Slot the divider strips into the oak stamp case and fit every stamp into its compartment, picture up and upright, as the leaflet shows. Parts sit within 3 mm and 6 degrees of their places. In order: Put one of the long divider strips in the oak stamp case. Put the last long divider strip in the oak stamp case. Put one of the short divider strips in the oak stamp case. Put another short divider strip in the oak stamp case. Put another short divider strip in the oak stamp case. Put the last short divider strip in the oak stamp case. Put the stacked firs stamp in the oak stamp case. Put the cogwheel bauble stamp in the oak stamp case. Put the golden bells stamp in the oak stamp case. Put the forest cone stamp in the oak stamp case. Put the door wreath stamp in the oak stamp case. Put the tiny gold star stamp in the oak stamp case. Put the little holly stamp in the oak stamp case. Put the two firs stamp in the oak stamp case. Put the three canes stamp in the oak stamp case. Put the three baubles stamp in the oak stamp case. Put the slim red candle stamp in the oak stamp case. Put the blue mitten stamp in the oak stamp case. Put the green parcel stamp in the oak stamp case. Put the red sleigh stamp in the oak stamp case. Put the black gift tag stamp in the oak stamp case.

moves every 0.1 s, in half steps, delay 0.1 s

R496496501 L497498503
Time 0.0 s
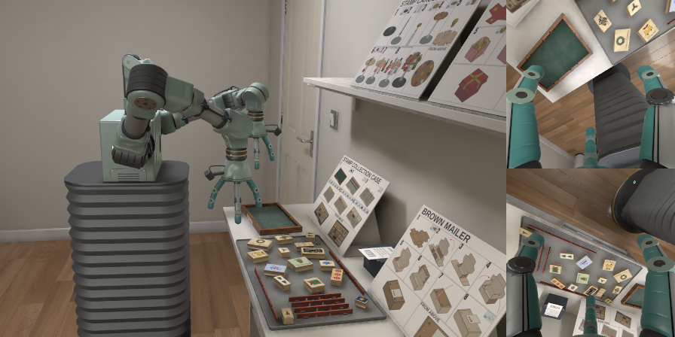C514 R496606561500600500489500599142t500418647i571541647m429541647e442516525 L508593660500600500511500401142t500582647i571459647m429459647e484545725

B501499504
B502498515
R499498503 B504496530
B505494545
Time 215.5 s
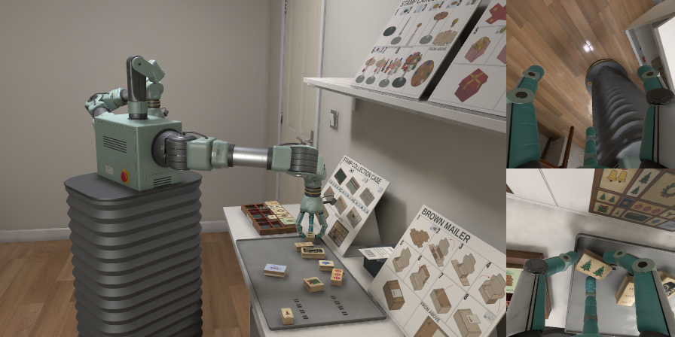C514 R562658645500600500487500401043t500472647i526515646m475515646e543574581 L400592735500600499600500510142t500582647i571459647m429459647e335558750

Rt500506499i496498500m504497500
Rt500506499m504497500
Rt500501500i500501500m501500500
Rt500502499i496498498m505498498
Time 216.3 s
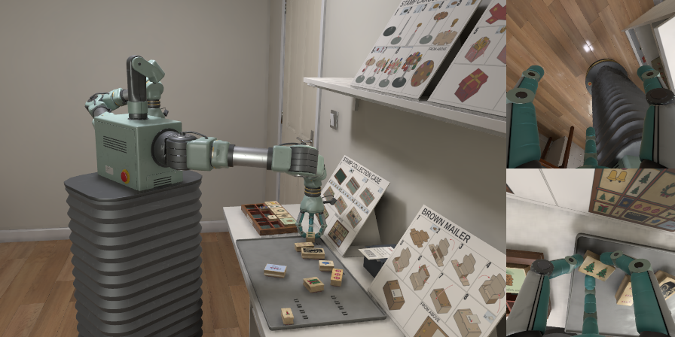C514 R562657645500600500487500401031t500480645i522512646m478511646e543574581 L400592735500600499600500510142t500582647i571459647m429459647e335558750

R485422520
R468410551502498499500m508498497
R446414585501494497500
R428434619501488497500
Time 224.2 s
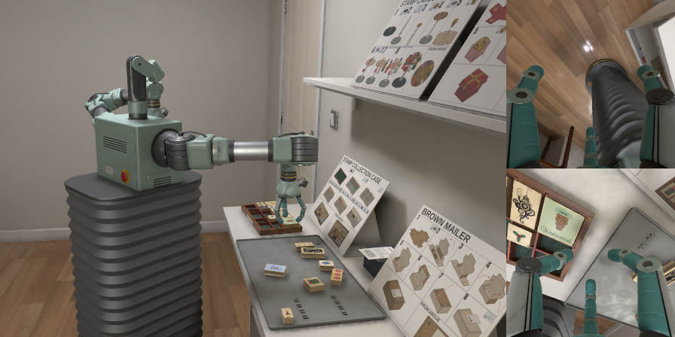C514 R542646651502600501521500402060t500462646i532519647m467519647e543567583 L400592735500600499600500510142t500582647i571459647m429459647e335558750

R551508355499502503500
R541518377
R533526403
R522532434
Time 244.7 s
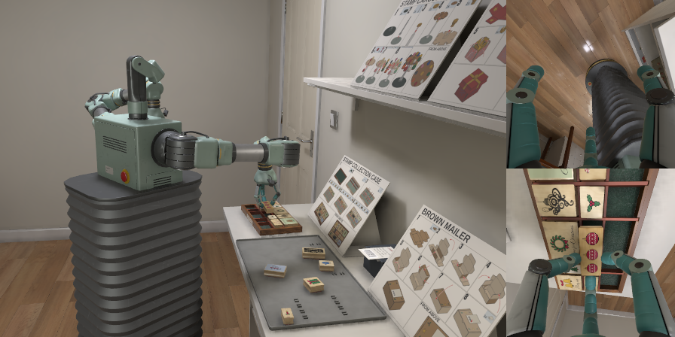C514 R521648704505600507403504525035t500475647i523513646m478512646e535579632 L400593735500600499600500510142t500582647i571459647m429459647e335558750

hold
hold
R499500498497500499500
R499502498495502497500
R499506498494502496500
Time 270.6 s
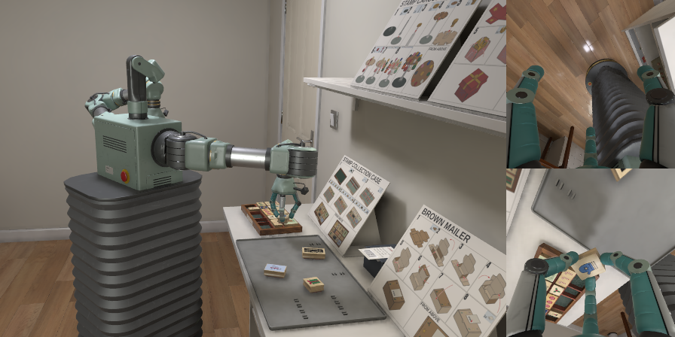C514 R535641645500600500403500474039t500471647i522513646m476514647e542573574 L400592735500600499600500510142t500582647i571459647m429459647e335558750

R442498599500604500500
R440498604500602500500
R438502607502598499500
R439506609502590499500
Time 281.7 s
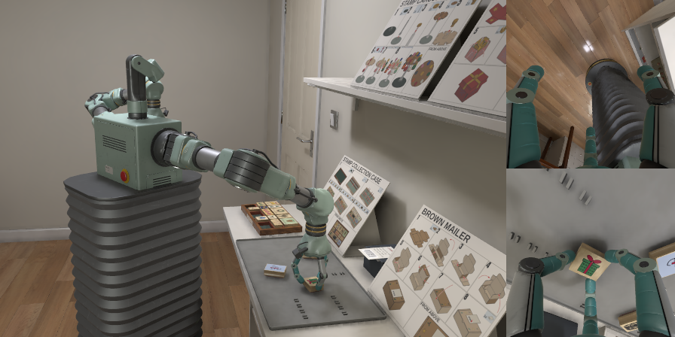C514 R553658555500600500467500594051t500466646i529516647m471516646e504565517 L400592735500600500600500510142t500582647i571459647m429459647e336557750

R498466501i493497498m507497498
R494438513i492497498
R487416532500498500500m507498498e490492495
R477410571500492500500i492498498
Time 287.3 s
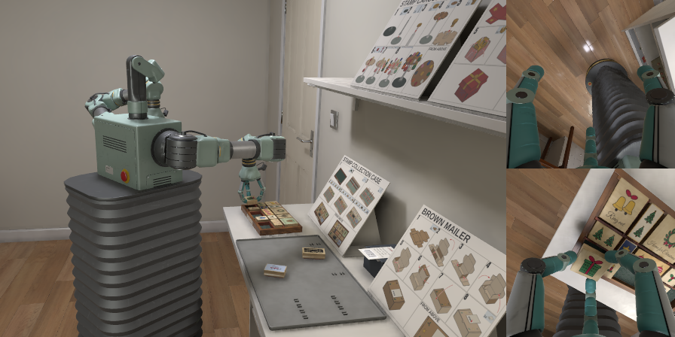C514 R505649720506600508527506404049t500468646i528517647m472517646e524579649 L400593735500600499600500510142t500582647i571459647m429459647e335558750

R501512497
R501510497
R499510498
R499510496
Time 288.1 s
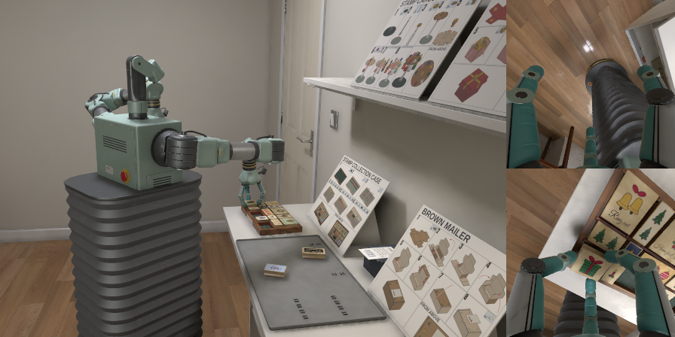C514 R505654720505600506528504404049t500468646i528517647m472517646e523582650 L400593735500600499600500510142t500582647i571459647m429459647e336558750

hold
hold
hold
hold
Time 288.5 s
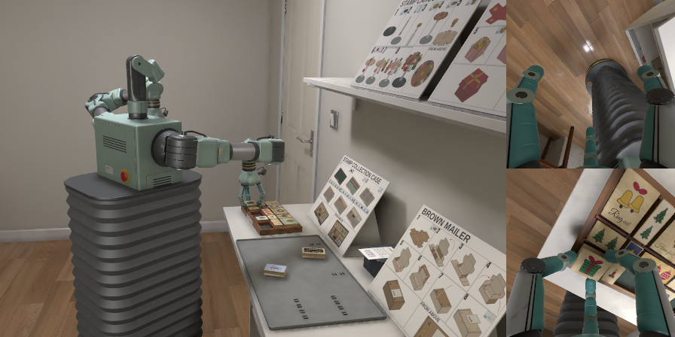C514 R505654720506600506528504404049t500468646i528517647m472516646e523582650 L400593735500600499600500510142t500582647i571459647m429459647e336558750

R499498496i495499499m504499499
R499500496t500501500i499500500m501500500
Rt500499500i501501500m499501500
R499498496t500497500i502502500m498502500
R499494496t500495500i503502500m497502500
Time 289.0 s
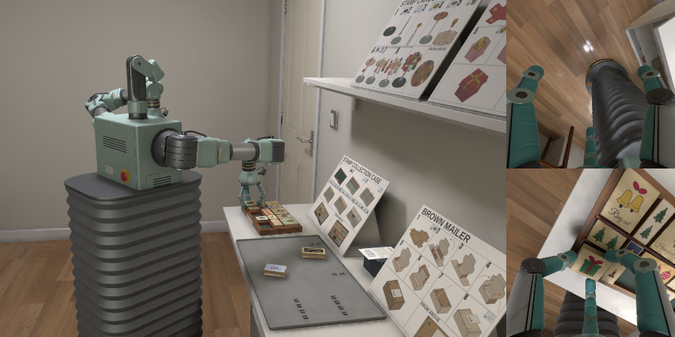C514 R505654720506600506528504404051t500467646i530517647m470517647e523582650 L400592735500600499600500510142t500582647i571459647m429459647e336558750

R501492496t500495500i505503500m496502500
R501490497i505504500
R501492497t500498500i503502500m498501500
Ri501501500
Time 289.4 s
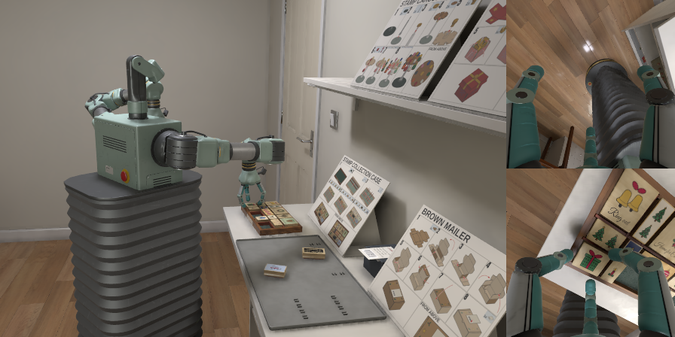C514 R505653719506600506528504404062t500462646i534520647m467519647e523581650 L400593735500600499600500510142t500582647i571459647m429459647e336558750

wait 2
R501486491
R503474478
R507464451
R512462420
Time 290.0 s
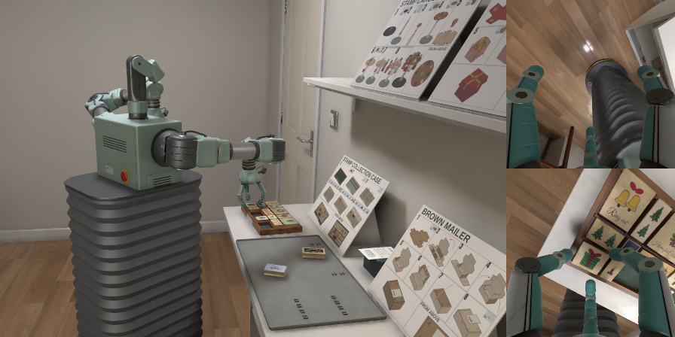C514 R505652719506600506528504404063t500461646i535520646m466519647e524580649 L400593735500600499600500510142t500582647i571459647m429459647e336558750

R517470385498500501500
R522478358
R525490340
R525494334497500503500
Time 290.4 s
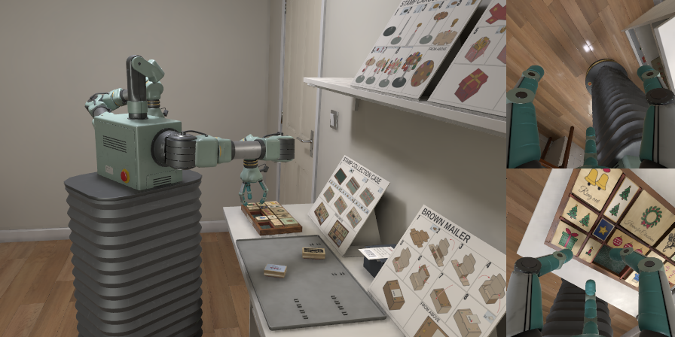C514 R507647704506600506528504404063t500461646i535520646m466519647e532577637 L400592735501600499600500510142t500582647i571459647m429459647e336558750

R525496334
R525496334497500503500
R524498332497500503500
R526498331
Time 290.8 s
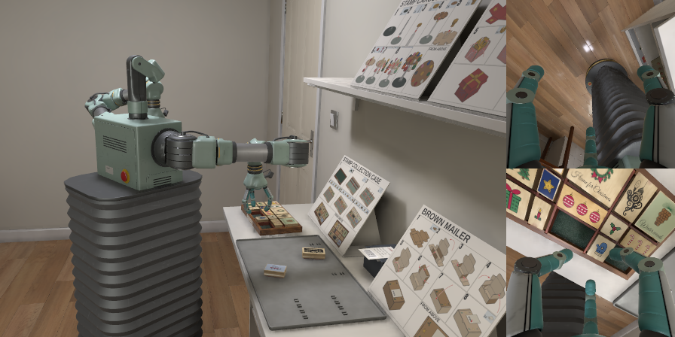C514 R511646678505600505528504404063t500461646i535520646m466519647e541575614 L400592735500600499600500509142t500582647i571459647m429459647e335558750

R526498331497500503500
R529498332497498503500
R533498333495498504500
R536500334
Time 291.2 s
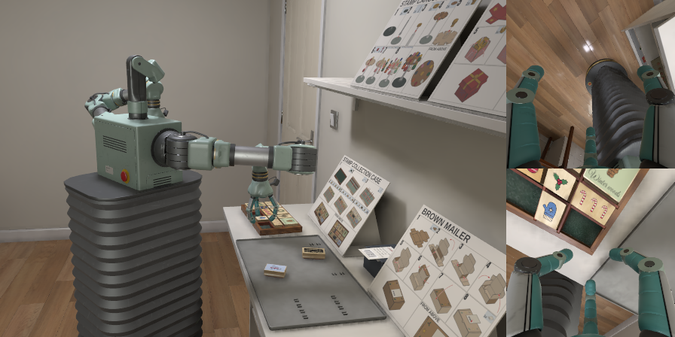C514 R516646652503600504528503404063t500461646i535520646m466519647e544574587 L400592735500600499600500510142t500582647i571459647m429459647e335558750

R538498336
R536498336496500501500
R534498335496500501500
R529498334
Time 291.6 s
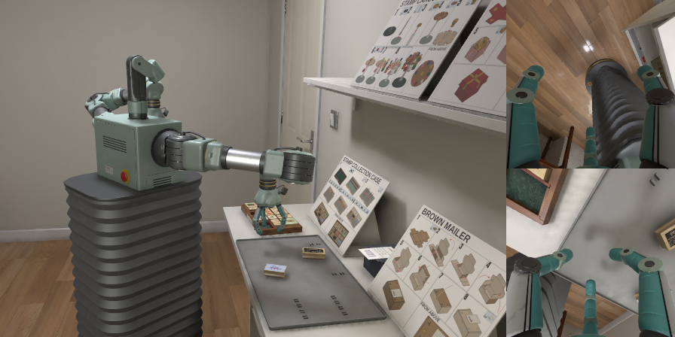C514 R522646626502600503529502404063t500461646i535520646m466519647e536573557 L400592735500600499600500510142t500582647i571459647m429459647e335558750

R525498334497500503500
R519498336
R512504344
R503510358
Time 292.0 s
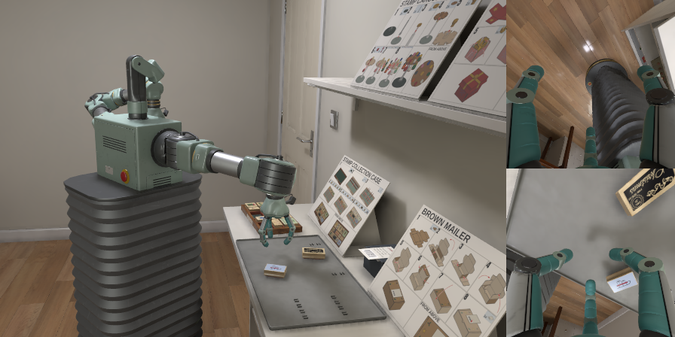C514 R526646599501600502529501404063t500461646i535520646m466519647e519573530 L400592735500600499600500510142t500582647i571459647m429459647e336558750

R499518382e402494427
R501526407496500501500e429496452
R502530436e457502472
R502530461
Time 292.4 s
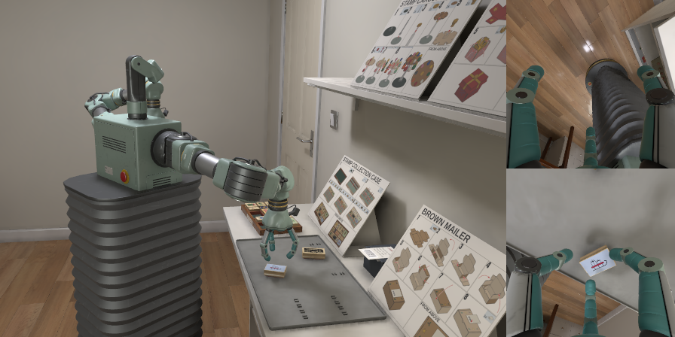C514 R527649579500600501529501404063t500461646i535520646m466519647e502572515 L400592735500600499600500510142t500582647i571459647m429459647e336558750

R500522481
hold
R497502499499500498500
hold
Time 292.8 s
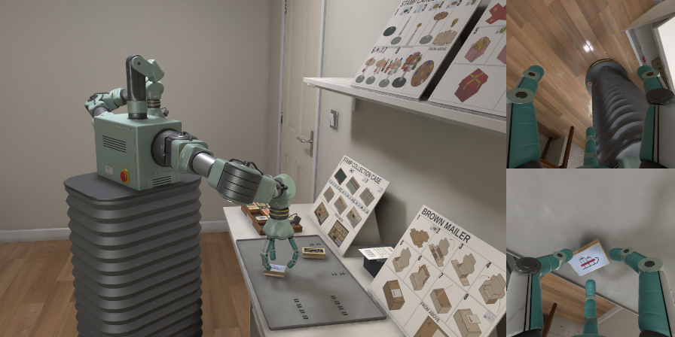C514 R527653574499600500529500404063t500461646i535520646m466519647e499572514 L400592735500600499600500510142t500582647i571459647m429459647e336558750

hold
hold
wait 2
R498498501
R499498503
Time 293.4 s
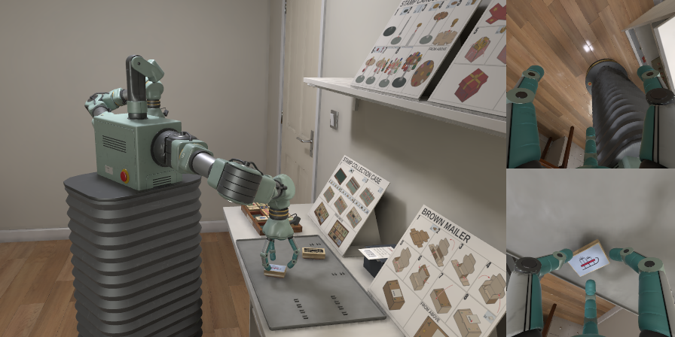C514 R527653574500600500529500404063t500461646i535520646m466519647e499572514 L400592735500600500600500510142t500582647i571459647m429459647e336558750

hold
hold
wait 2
R499504498
R499508498
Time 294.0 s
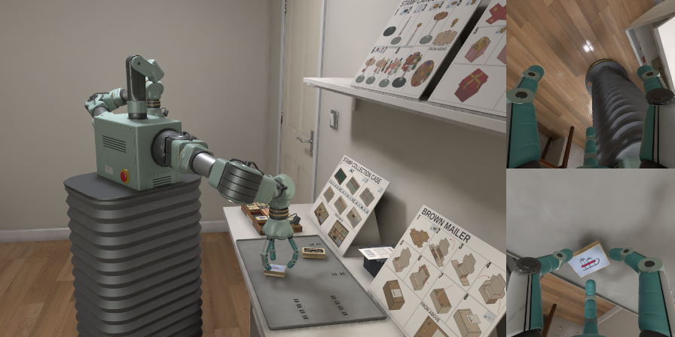C514 R527654575500600500529500404063t500461646i535520646m466519647e499572514 L400592735500600500600500510142t500582647i571459647m429459647e336558750

R499514498
R499516498
R499516498
R497514499
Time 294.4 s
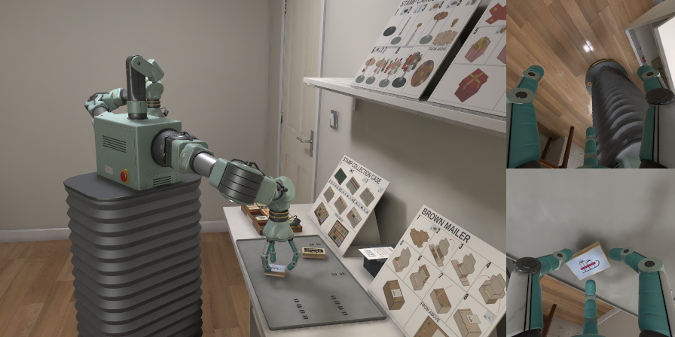C514 R528656575500600500529500404063t500461646i535520646m466519647e500573515 L400592735500600500600500510142t500582647i571459647m429459647e336558750

R497510499
hold
hold
hold
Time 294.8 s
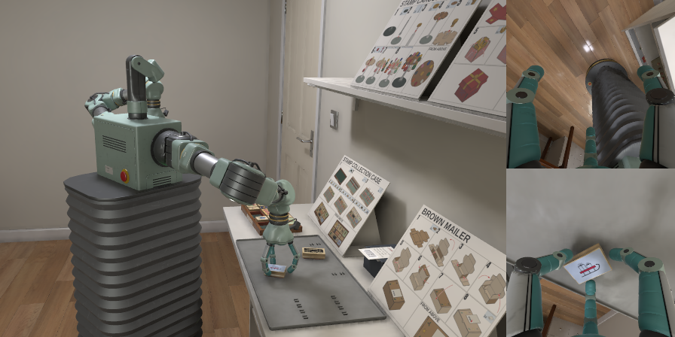C514 R528658575500600500529500404063t500461646i535520646m466519647e501573515 L400592735500600500600500510142t500582647i571459647m429459647e336558750

hold
Rt500504500i496498500m504498500
hold
Rt500504500i496497500m504498500
Rt500504500i496497500m504498500
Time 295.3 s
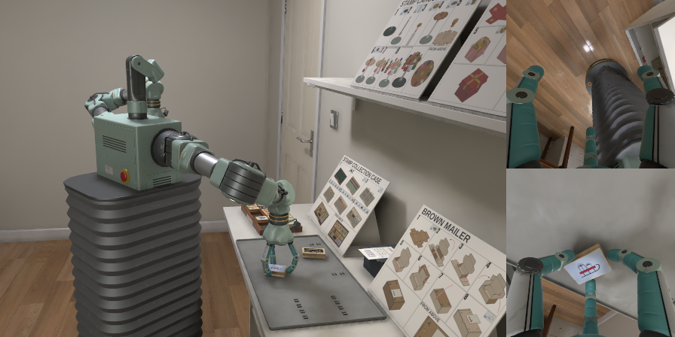C514 R528658575500600500529500404056t500465646i532518647m469518647e501573515 L400592735500600500600500510142t500582647i571459647m429459647e336558750

Rt500504500i496497500m504497500
Rt500501500i496498500m499500500
Rt500501500i498499499m503498499
Rt500504499i494497498m508495498
R497490499t500505499i494497498
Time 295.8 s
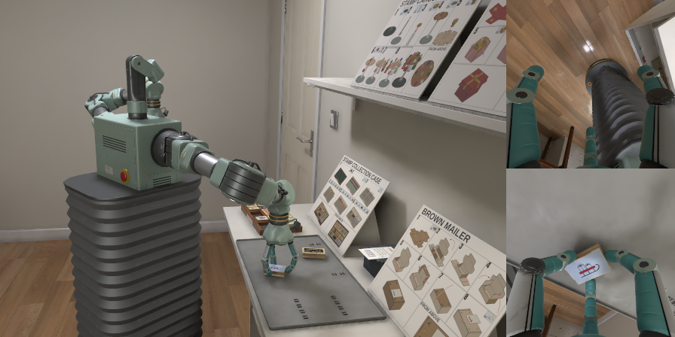C514 R528658575500600500529500404051t500467646i529516646m470517647e501573515 L400592735500600500600500510142t500582647i571459647m429459647e336558750

R498474501t500506499m508495498
R497450509i494497499
R497424524t500506498i496497499m505495498
R499410553500506500500e530500520
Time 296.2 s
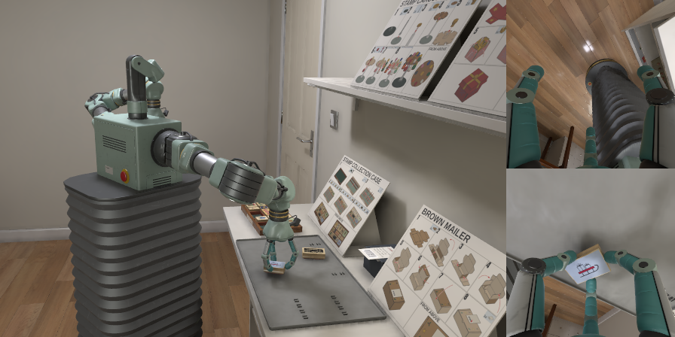C514 R528654575500600500529500404048t500467647i527516646m473517647e500572515 L400592735500600500600500510142t500582647i571459647m429459647e336558750

R502412594499516498500m505494498e571508550
R502432632499530498500
R499458656501544496500
R492480667501556496500
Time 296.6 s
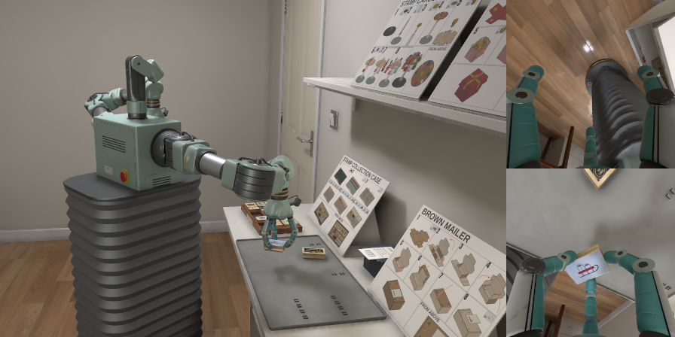C514 R528641590501600500519499402049t500467646i527516646m472517647e508573520 L400592735500600500600500510142t500582647i571459647m429459647e336558750

R483492672500566494500
R475496673502572493500
R469496673501576491500
R469496673503576491500
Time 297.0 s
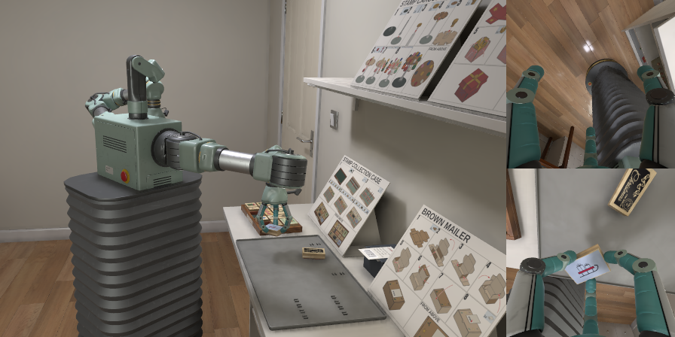C514 R526640617504600498484499401048t500467646i527516646m472517647e531572545 L400592735500600500600500509142t500582647i571459647m429459647e336558750

R473496673504576492500
R478500668506570492500
R481504658504560494500
R483512638504548494500i497496499m505493498
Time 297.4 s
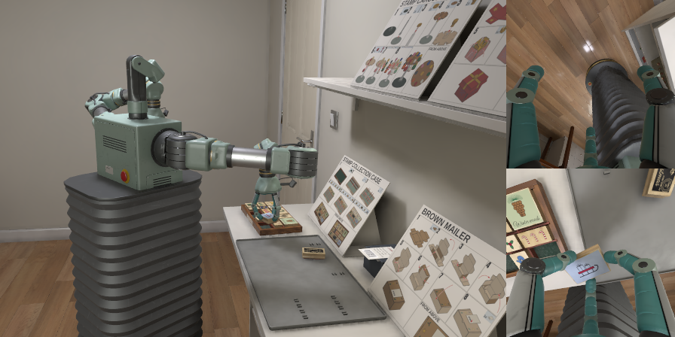C514 R523640645508600497447502415048t500467646i527516646m472517647e542574577 L400592735500600500600500510142t500582647i571459647m429459647e336558750

R488522616505534496500
R492530583503524497500
R494532551
R497530524
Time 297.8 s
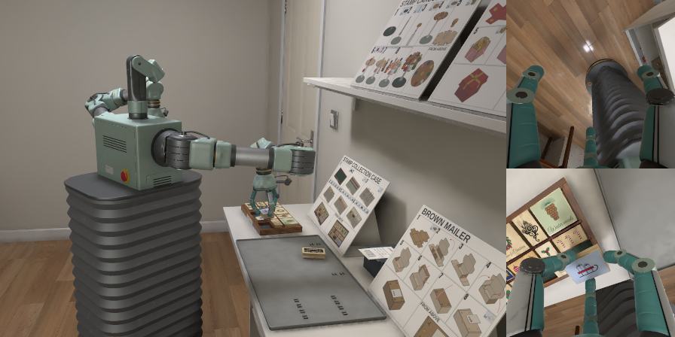C514 R521644663509600497432504427048t500467646i527515646m472516647e543578599 L400593735500600499600500510142t500582647i571459647m429459647e335558750

R499522509
R501516502
R499510498502500499500
hold
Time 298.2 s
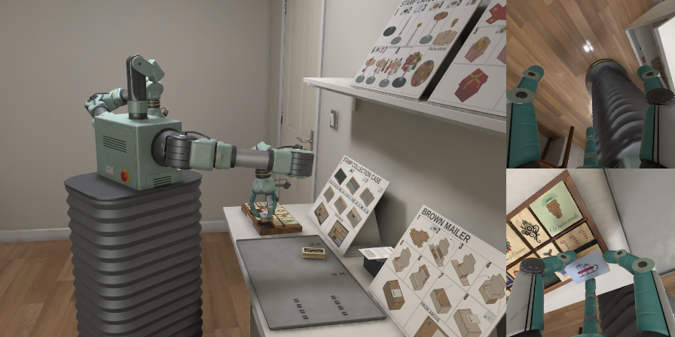C514 R521648665510599497431505428048t500467646i527515646m472516647e543581603 L400592735500600499600500510142t500582647i571459647m429459647e335558750

hold
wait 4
R501498496i498498499
hold
hold
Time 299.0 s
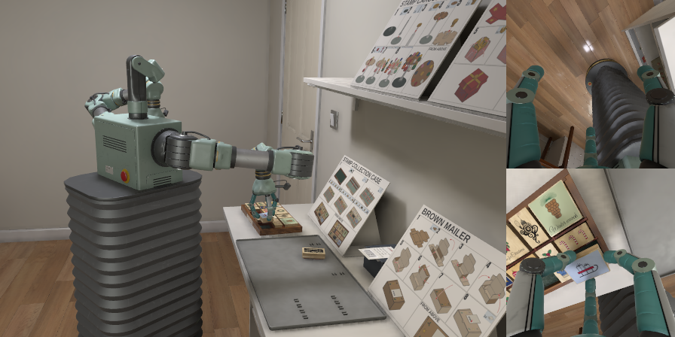C514 R521648665510599498431505428048t500467646i527515646m472516647e543581602 L400592735500600499600500510142t500582647i571459647m429459647e335558750

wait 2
R499500498
R499502498501498502500
R499508498
R499510498503496501500
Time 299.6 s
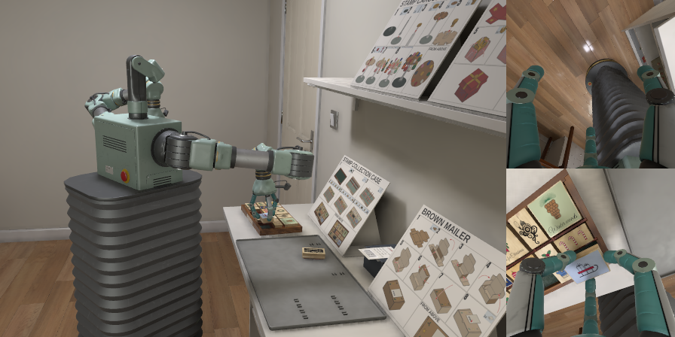C514 R521648665510599498431505428049t500467646i527515646m472516647e543582602 L400592735500600499600500510142t500582647i571459647m429459647e335558750

R499512498
R499512496
R499512496
R499512496
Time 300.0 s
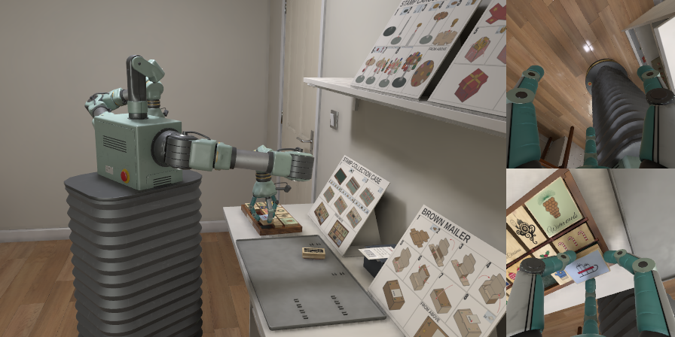C514 R521651665509600499432505427049t500467646i527515646m472516647e543583601 L400592735500600499600500510142t500582647i571459647m429459647e335558750

R499510498
R499510498i499497500
R499508498
R498506501
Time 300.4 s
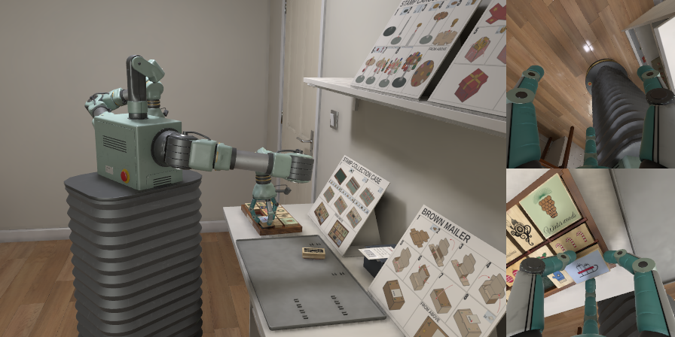C514 R521653665509600499432505427049t500467646i527515646m472516647e542584601 L400592735500600499600500510142t500582647i571459647m429459647e335558750

R496502501
hold
hold
hold
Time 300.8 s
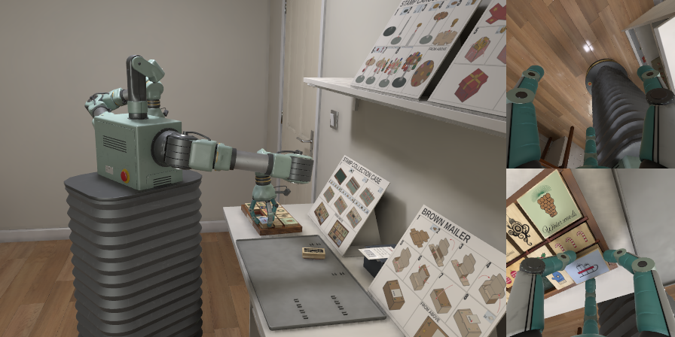C514 R521654665509600499432505427049t500467646i528514647m472516647e542585602 L400592735500600499600500510142t500582647i571459647m429459647e335558750

Rt500505499i498499499m504495498
R499500498t500502500i499500500m502498500
Rt500499500i501500500m499500500
R499498498t500498500i502501500m498501500
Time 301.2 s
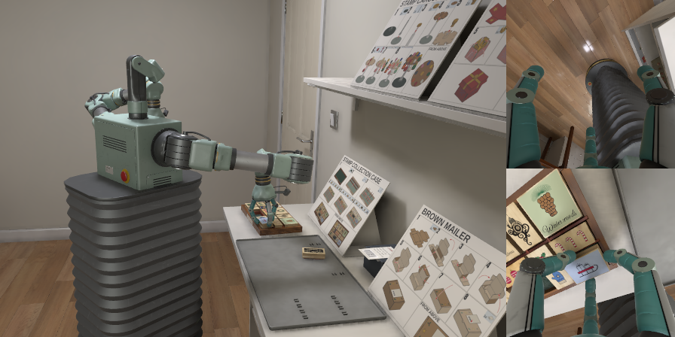C514 R521654665509600499432505427050t500466647i528514647m471516647e542585602 L400592735500600499600500510142t500582647i571459647m429459647e335558750

R499494498t500497500i503501500m497501500
R499490498t500496500i504502500m497502500
Rt500496500i505504500m496502500
hold
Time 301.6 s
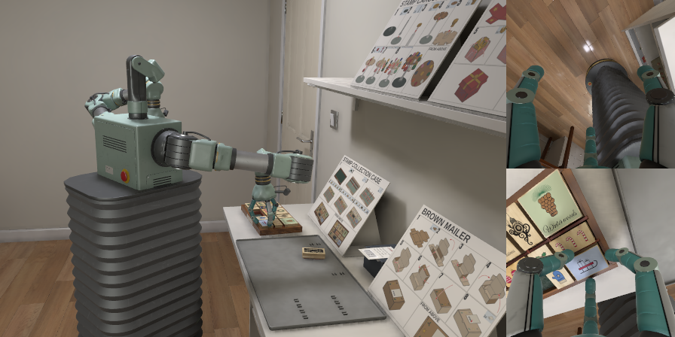C514 R521653665509600499432505427057t500463646i531516647m468518647e542585602 L400592735500600499600500510142t500582647i571459647m429459647e335558750

Ri502503500
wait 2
R503486491
R511474482501498502500
R526464458
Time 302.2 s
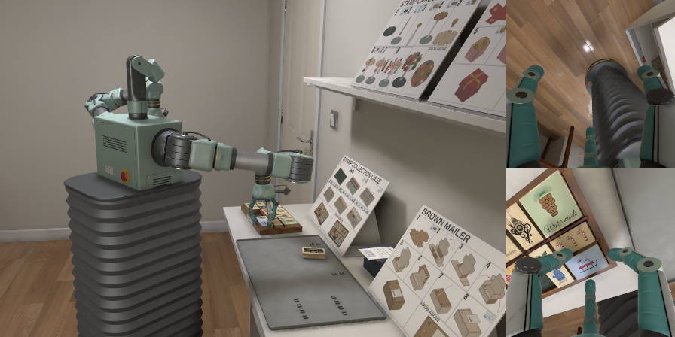C514 R521653665509600499432505427063t500461646i534519647m466519647e542584602 L400592735500600499600500510142t500582647i571459647m429459647e335558750

R541462434501496502500
R562470401499494504500
R576480380500490506500
R588490365500488506500
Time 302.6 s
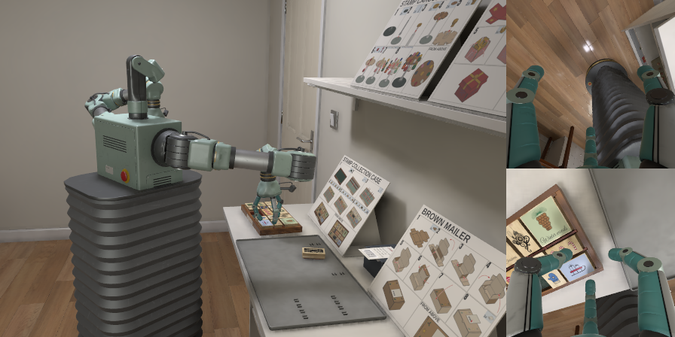C514 R526648657508600499433505426063t500461646i534519647m466519647e543580591 L400593735500600499600500510142t500582647i571459647m429459647e335558750

R590494359500488506500
R592496358500486506500
R590498359500488506500
R584502367500488506500
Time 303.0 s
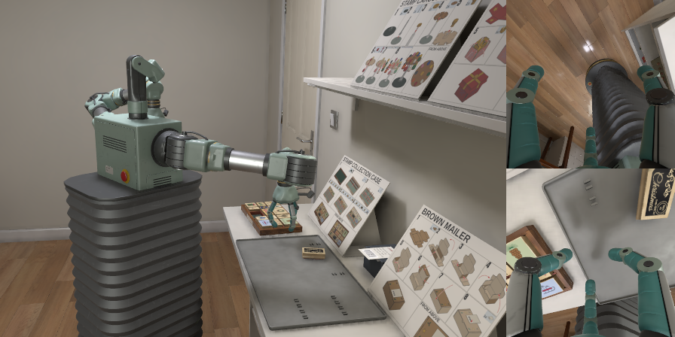C514 R540647635504600500438502421063t500461646i534519647m466519647e540577566 L400592735500600499600500510142t500582647i571459647m429459647e335558750

R575508378500490506500
R563518399
R551526420501494502500
R535532446
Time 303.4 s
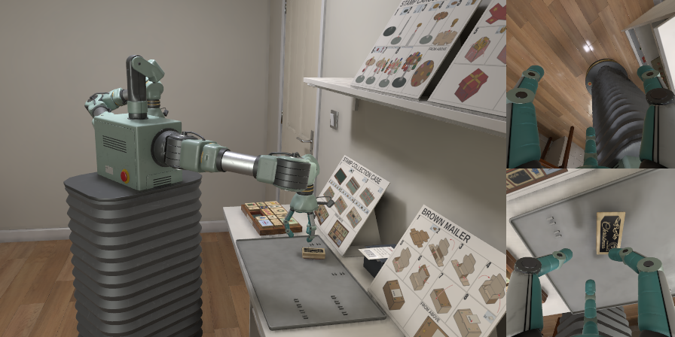C514 R553648616500600500443500418063t500461646i534519647m466519647e533575549 L400592735500600499600500510142t500582647i571459647m429459647e335558750

R519530468
R508520485
R500510494
hold
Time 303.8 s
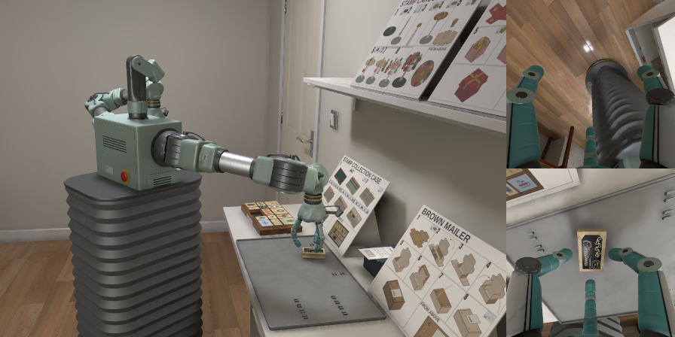C514 R557653609500600500444500417063t500461646i534519647m466519647e531576546 L400592735500600499600500510142t500582647i571459647m429459647e336558750

hold
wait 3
R498498501
R499496503
hold
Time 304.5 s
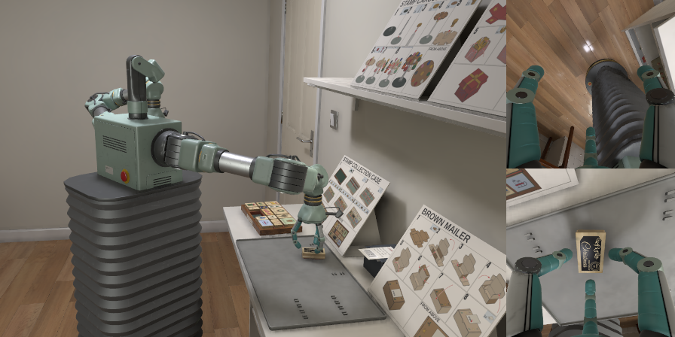C514 R557654608500600500444500417063t500461646i534519647m466519647e531576546 L400592735500600500600500510142t500582647i571459647m429459647e336558750

R498496501
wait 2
R497502499
R497508499
R497514499
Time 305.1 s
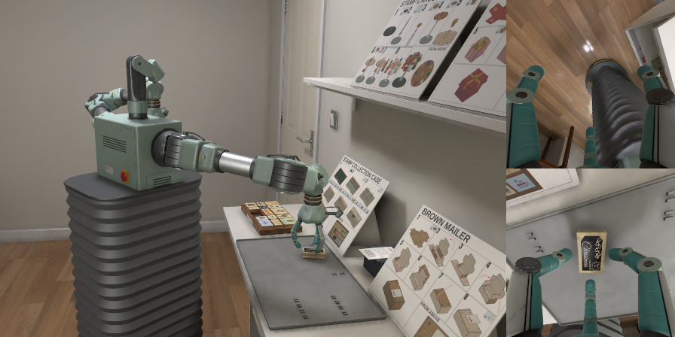C514 R557653609500600500444500417063t500461646i534519647m466519647e531576546 L400592735500600500600500510142t500582647i571459647m429459647e336558750

R497518499
R497518499
R497516499
hold
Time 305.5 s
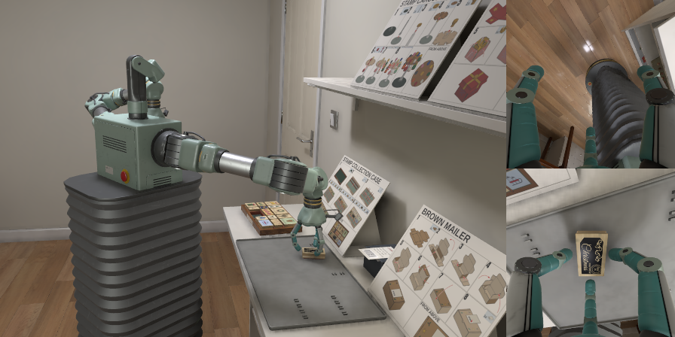C514 R557656609500600500444500417063t500461646i534519647m466519647e531577546 L400592735500600500600500510142t500582647i571459647m429459647e336558750

hold
hold
hold
Rt500504500i496498500m504498500
Rt500505500m505498500
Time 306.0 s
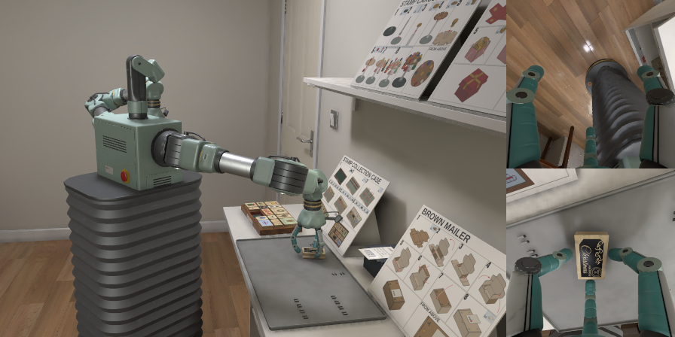C514 R557658609500600500444500417062t500461646i534519647m466519647e531577547 L400592735500600500600500510142t500582647i571459647m429459647e336558750

Rt500505500i495498500m505498500
Rt500505500i496498500m505497500
Rt500505500i499500500m505497500
Rt500501500i499499500m501499500
Rt500503499i494496498m505497498
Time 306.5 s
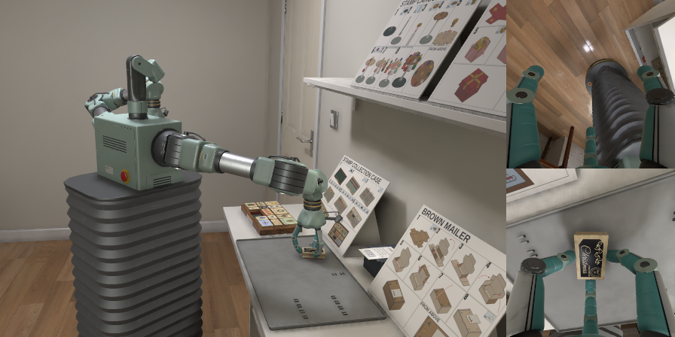C514 R557658609500600500444500417051t500467647i530518647m471517647e531577546 L400592735500600500600500510142t500582647i571459647m429459647e336558750

Rt500505498i491494497m507496497
R499496498
R499484498t500506498m507496498
R498468501i493495498
